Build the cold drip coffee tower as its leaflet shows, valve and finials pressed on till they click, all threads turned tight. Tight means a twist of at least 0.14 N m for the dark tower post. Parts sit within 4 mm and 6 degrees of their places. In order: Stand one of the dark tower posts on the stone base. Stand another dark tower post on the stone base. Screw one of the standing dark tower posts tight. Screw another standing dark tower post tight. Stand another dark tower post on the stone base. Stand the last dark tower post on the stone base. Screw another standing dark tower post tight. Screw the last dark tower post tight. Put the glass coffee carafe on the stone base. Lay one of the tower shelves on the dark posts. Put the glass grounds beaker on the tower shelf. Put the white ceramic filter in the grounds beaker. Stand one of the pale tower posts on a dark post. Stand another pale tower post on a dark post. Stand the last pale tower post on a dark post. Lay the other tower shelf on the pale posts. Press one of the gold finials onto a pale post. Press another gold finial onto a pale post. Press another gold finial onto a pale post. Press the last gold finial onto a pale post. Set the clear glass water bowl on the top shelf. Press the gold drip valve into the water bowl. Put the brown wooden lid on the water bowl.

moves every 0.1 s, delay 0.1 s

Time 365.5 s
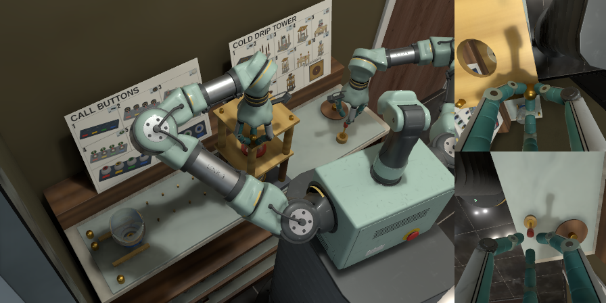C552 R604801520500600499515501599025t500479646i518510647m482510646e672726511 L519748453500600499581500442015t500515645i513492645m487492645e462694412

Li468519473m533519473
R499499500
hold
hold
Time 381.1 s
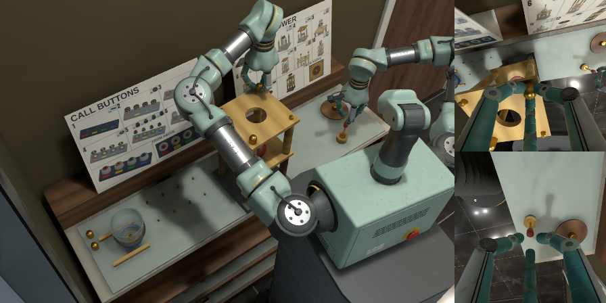C552 R604801520500600499515501599025t500479646i518510647m482510646e672725511 L525747502499600500560500580015t500515645i514492645m487493645e482710451

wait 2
Lt500480488i474515482m525515481
Lt500493497i490506495m510506495
Lt500501500i501500500m499500500
L499498498t500502500i501499500m499499500
L499486498t500502500i502498500m498498500
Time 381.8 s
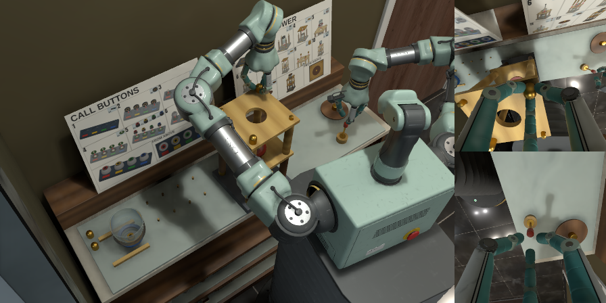C552 R604801520500600499515501599025t500479646i518510647m482510646e672725511 L525747501499600500560500580018t500517645i516491645m485492646e482710451

L496470497t500503500i503498500m497498500
L487453493500502500500t500506500i505497500m494496500
L475446487500503501500t500505501i504498501
L456460479500505501500t500504501m496498501e484473469
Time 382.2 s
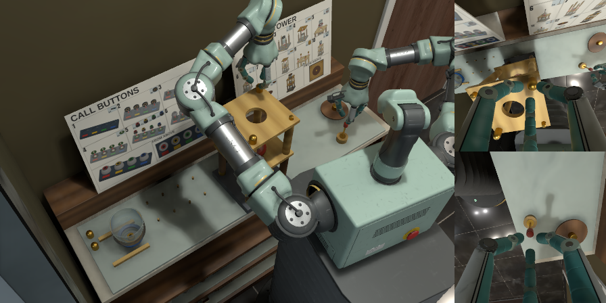C552 R604802520500600499515501599025t500479646i518510647m482510646e672725511 L523739501499600500560501580028t500522646i520489645m481489646e483705449

L441483473500507500500i501499501
L431507470500508500500
L428523469500508500500
L429530469500508501500
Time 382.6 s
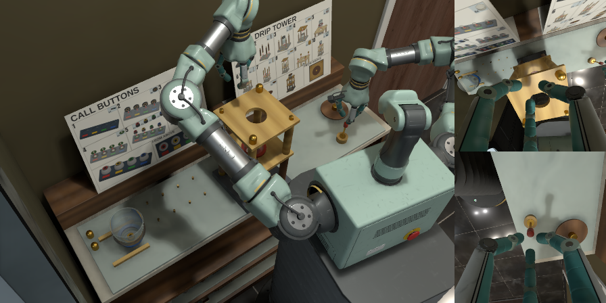C552 R604801520500600499515501599025t500479646i518510647m482510646e672725511 L505733493499600500566501575033t500524646i521488647m478488647e475699438

L430533469500508501500
L431533469500508501500
L431534469500508501500
L432534468500508501500e473526457
